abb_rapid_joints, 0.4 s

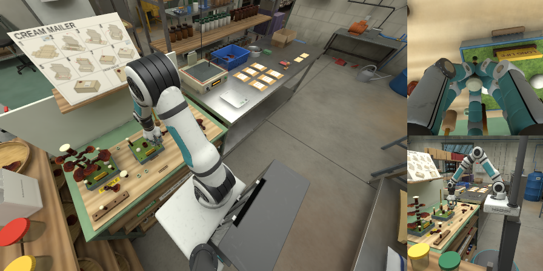R joints 3 31 114 0 35 -25, 539 -23 111, 0 0 -100, 93 38 0, 9, tips 0 -13 147, 12 -3 146, 7 9 147, -7 10 147, -12 -4 147. Torso joints 720. Base. Camera -9 133 856, 39 -44 -81, -74 -67 0
MoveAbsJ [2.8,30.6,114.1,-0.2,35.4,-24.8], vmax, fine, tool0;
g_MoveTo 8.5;
Set_thumb [0.0,-13.5,146.9];
Set_index [11.8,-3.5,146.4];
Set_middle [6.6,9.2,147.2];
Set_ring [-6.9,9.8,146.8];
Set_little [-12.4,-3.9,146.9];
Set_torso [719.8];
Set_base [0.0,0.0,0.0];

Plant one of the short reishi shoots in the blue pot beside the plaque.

MoveAbsJ [2.4,32.2,114.1,-1.3,33.3,-23.5], vmax, fine, tool0;
g_MoveTo 0.0;
Set_thumb [0.0,3.7,136.3];
Set_index [-10.2,2.5,131.4];
Set_middle [-8.7,-11.3,130.5];
Set_ring [6.5,-9.5,130.4];
Set_little [10.8,3.9,131.2];
